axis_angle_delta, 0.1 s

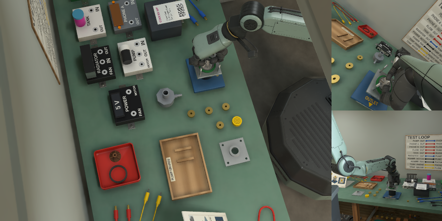R 527 -356 81, 0 -1 -100, 93 -37 0, 7, tips 22 36 130, 24 71 132, 8 54 76, -14 52 68. Base. Camera 1046 186 1591, -20 -29 -94, -84 54 1

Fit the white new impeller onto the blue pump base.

position: 0.0 -0.1 -0.1; rotation: 0.68 -0.21 -0.71 0.2; gripper: 0.4; thumb: 0.0 0.0 -0.1; index: 0.0 0.0 -0.1; middle: 0.0 0.0 0.0; ring: 0.0 -0.1 0.0
base: 0.0 0.0 0.0
